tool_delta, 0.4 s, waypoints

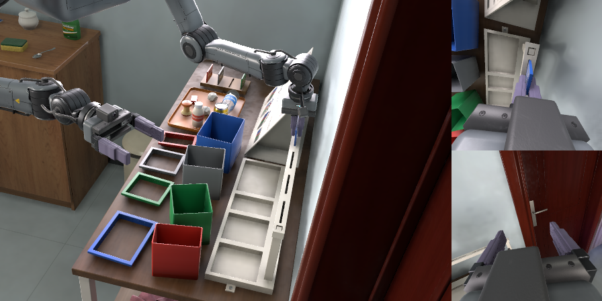R -122 602 817, 83 4 -56, -56 0 -83, 94. L 281 784 1189, 11 99 8, 97 -9 -22, 9. Base. Camera 1797, 5 59 80, 100 -9 0

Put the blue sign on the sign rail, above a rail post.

R500500500 L500502510511489500491 B500500500
